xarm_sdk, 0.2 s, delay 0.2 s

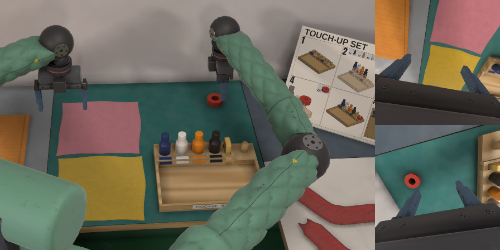R 941 -515 950, -1 -4 -100, -100 1 1, 77. L 799 -38 1017, 0 0 -100, 0 -100 0, 110. Base. Camera -585 -182 2127, 75 -11 -65, -11 -99 5
right.set_servo_cartesian([941.2, -515.3, 949.7, 179.5, -2.3, -90.4])
right.set_gripper_position(598)
left.set_servo_cartesian([799.5, -38.4, 1017.0, -179.9, 0.1, 0.0])
left.set_gripper_position(850)
base.move(0.0, 0.0, 0.0)

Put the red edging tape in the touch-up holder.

right.set_servo_cartesian([1023.5, -515.0, 916.5, 179.8, -9.2, -90.6])
right.set_gripper_position(633)
left.set_servo_cartesian([800.1, -37.9, 1016.5, -179.9, 0.1, 0.0])
base.move(0.1, 0.1, 0.0)
